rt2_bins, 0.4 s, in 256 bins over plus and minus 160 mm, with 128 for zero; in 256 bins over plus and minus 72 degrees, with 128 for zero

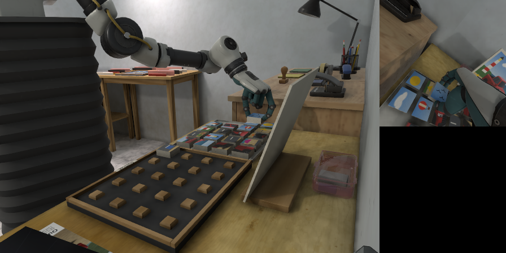R 525 -399 75, 0 0 -100, 36 -93 0, 40, tips 15 19 124, 24 74 125, 6 74 125, -10 43 56, -22 42 51. Base. Camera -84 -956 292, 52 80 -29, 83 -55 -5

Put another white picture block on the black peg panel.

0 128 129 129 128 128 128 189 128 128 128 128 128 128 128 128 128 128 128 128 128 128 128 126 101 126
